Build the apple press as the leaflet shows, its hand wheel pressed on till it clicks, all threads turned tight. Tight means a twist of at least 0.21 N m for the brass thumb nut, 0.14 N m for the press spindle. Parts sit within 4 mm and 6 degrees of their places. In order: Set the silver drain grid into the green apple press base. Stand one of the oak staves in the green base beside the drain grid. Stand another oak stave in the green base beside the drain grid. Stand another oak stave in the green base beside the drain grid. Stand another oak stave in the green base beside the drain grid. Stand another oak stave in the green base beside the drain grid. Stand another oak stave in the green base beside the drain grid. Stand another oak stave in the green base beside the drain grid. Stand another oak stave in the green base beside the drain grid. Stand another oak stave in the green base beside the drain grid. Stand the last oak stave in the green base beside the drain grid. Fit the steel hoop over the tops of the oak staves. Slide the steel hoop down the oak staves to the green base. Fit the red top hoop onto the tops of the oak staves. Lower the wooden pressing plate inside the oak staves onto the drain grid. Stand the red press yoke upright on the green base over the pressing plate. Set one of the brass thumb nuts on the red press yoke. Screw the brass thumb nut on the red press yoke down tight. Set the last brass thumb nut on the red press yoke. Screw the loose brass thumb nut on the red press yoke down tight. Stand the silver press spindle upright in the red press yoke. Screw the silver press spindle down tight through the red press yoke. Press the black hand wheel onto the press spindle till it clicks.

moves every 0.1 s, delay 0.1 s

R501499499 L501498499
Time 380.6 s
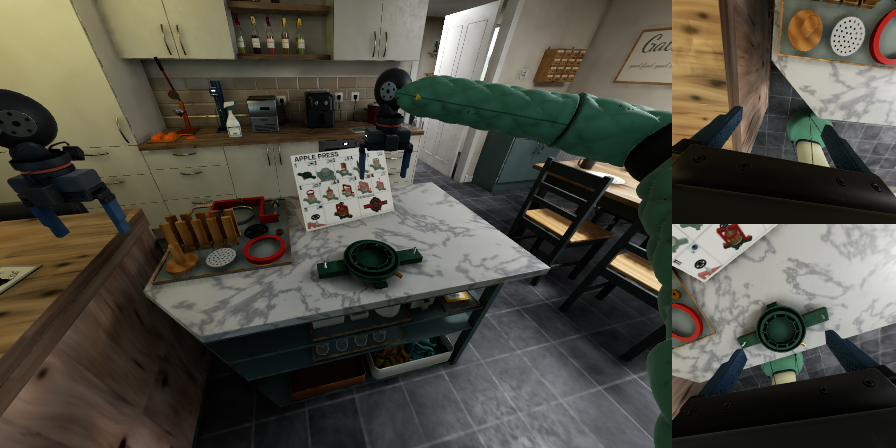C534 R533567406500600500599500511110e641528341 L373573346500600500599500511110e308538239

R501497499 L501497499
R501494499e496498504 L501494499e501493506
R502490499e496493504 L502489499e501488506
R502485498e496487503 L502484499e501483506
R502481498e496484504 L502480498e501480506
R501476499e495480504 L501476498e501476506
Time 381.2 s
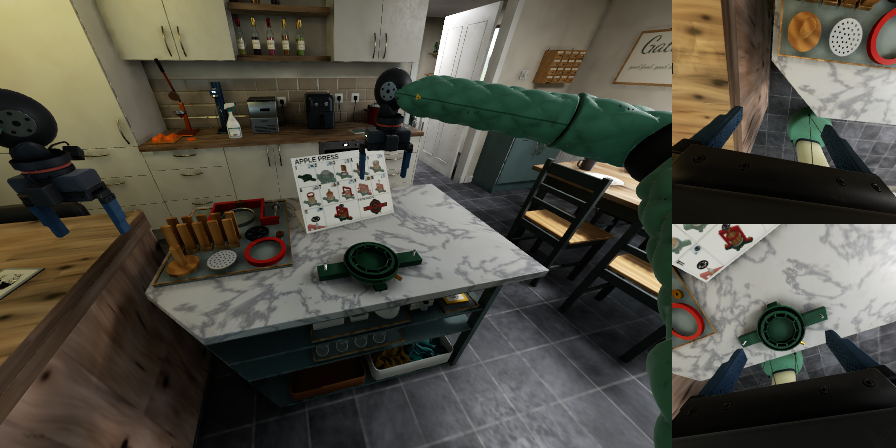C534 R533567406500600500599500511110e641528341 L373573346500600500599500511110e308538239

R501473499e495478504 L501473499e501474506
R501473499e495479504 L501473499e502475507
R501475499e495481504 L501474499e501476507
R501476499e495480504 L502474499e501475507
R501478499e496481504 L502478499e501476506
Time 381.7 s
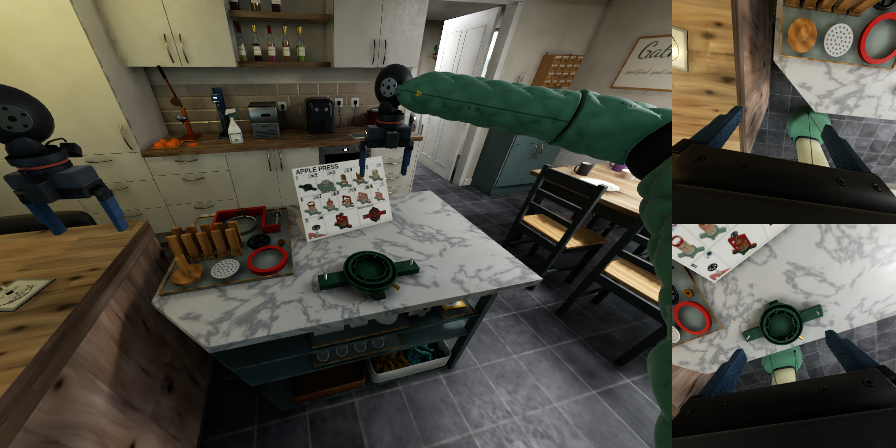C534 R533565406500600500599500511110e641527341 L373572346500600500599500511110e308538239

R502477499e496480504 L502477499e501476506
R502477498e496480504 L501477499e501476506
R501475498e495479504 L501474499e501474506
R501477499e495480504 L501476499e501475506
R501478499e495481504 L501477498e501476506
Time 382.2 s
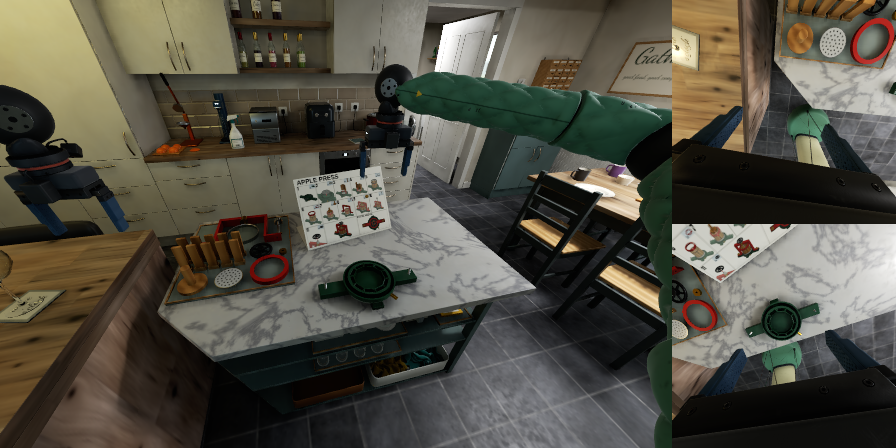C534 R533565406500600500599500511110e641527341 L373572345500600500599500511110e308538239

R502479499e495482504 L502479499e501477507
R501478499e495482504 L502478499e501477507
R501479499e495482504 L502478499e501477507
R501479498e495482505 L501478498e501478506
R502477498e495481504 L501477498e501476507
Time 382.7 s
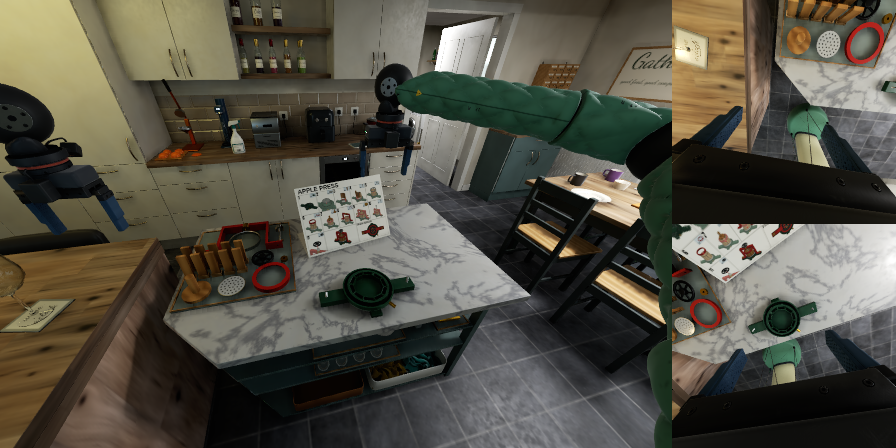C534 R533565406500600500599500511110e641527341 L373572345500600500599500511110e308537239

R502477499e495480504 L501477499e501475507
R502477499e495480504 L502476499e501475507
R501478499e495481505 L502477499e501476507
R501475499e495479505 L501475499e501474507
R501475498e495479505 L501475499e501474507
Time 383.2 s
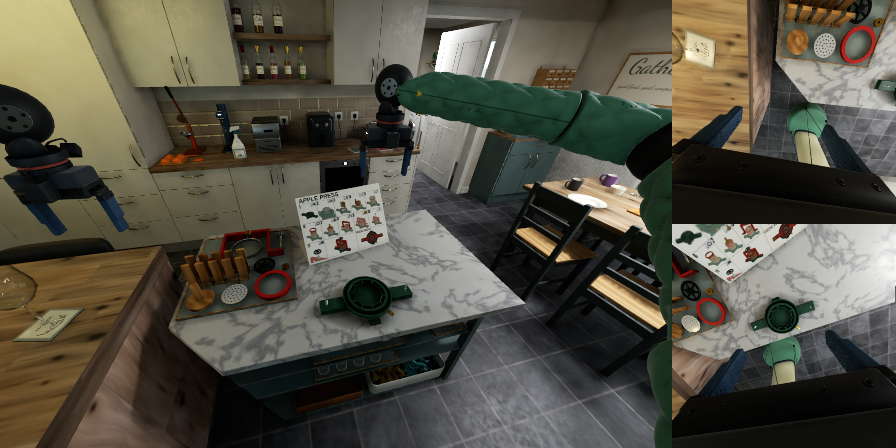C534 R533565406500600500599500511110e641527341 L373572345500600500599500511110e308538239

R502474498e495478504 L501474498e502473507
R502477498e495479504 L502475498e502474507
R502477499e495480505 L502475498e502475507
R501477499e494480505 L502477499e501475508
R501478499e494480505 L501478499e501475507
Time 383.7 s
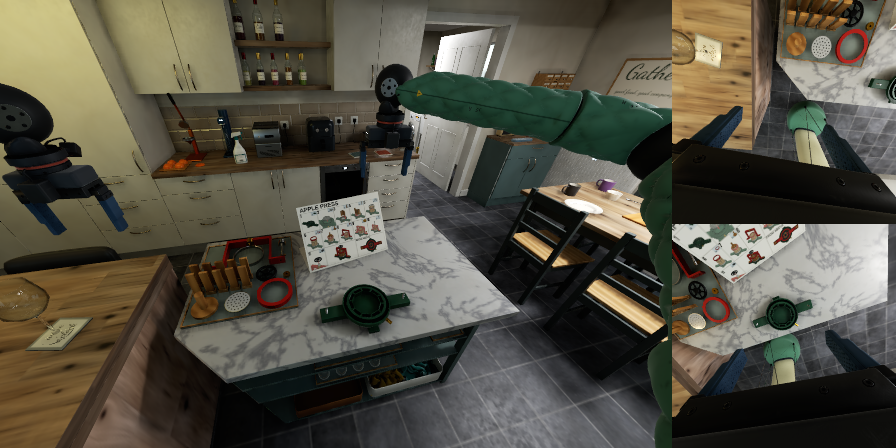C534 R533565406500600500599500511110e641527341 L373572345500600500599500511110e308538238

R501482499e495482505 L501481499e501476507
R502486499e495486505 L501485498e501480506
R502490498e495492504 L502490499e500488507
Le501494507
hold
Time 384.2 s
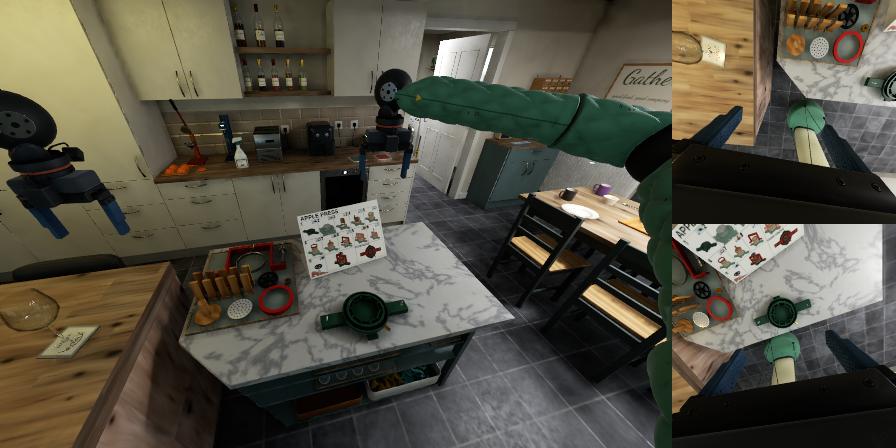C534 R533567406500600500599500511110e641528341 L373574345500600500599500511110e308539238

hold
R501498499
hold
hold
B503499500
